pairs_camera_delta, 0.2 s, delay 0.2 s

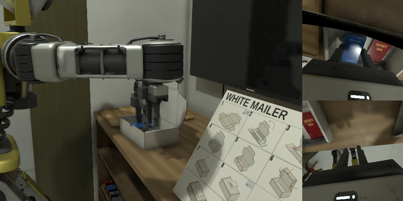R 4 66 952, -1 97 22, 47 20 -86, 26. L -37 95 1233, -1 98 22, 47 20 -86, 54. Base. Camera 414, 1 -97 -22

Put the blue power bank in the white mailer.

R: position x=+0 y=+0 z=+0 | L: position x=-1 y=+27 z=+6 rotation rx=+0.0 ry=+0.1 rz=-0.2 grip=-15 | base forward=+0 left=+0 turn_left=+0.0
